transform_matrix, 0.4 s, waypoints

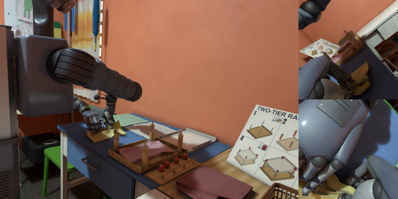R 457 136 25, 0 -51 -86, 1 86 -51, 2, tips 15 30 124, 21 48 125, 3 46 125, -13 47 122, -28 49 109. L 348 136 25, 0 -52 -85, 1 85 -52, 1, tips 16 -45 121, 22 -61 128, 4 -60 126, -12 -52 122, -28 -86 110. Base. Camera -247 -877 432, 70 69 -18, 71 -70 7
right matrix: -1.000 0.008 -0.003 0.457 0.008 0.859 -0.512 0.136 -0.002 -0.512 -0.859 0.025; gripper: 0.002; thumb: 0.015 0.030 0.124; index: 0.021 0.048 0.125; middle: 0.003 0.046 0.125; ring: -0.013 0.047 0.122; little: -0.028 0.049 0.109
left matrix: -1.000 0.010 0.000 0.348 0.009 0.852 -0.523 0.136 -0.006 -0.523 -0.852 0.025; gripper: 0.001; thumb: 0.016 -0.045 0.121; index: 0.022 -0.061 0.128; middle: 0.004 -0.060 0.126; ring: -0.012 -0.052 0.122; little: -0.028 -0.086 0.110
base: 0.000 0.000 0.000

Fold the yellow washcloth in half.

right matrix: -1.000 0.008 -0.002 0.458 0.008 0.860 -0.511 0.138 -0.002 -0.511 -0.860 0.028; gripper: 0.027; thumb: 0.015 0.026 0.124; index: 0.021 0.069 0.125; middle: 0.005 0.070 0.125; ring: -0.013 0.067 0.121; little: -0.028 0.068 0.109
left matrix: -1.000 0.011 0.002 0.348 0.009 0.857 -0.516 0.138 -0.008 -0.516 -0.857 0.027; gripper: 0.027; thumb: 0.015 -0.024 0.125; index: 0.021 -0.067 0.125; middle: 0.004 -0.067 0.125; ring: -0.013 -0.066 0.122; little: -0.028 -0.070 0.110
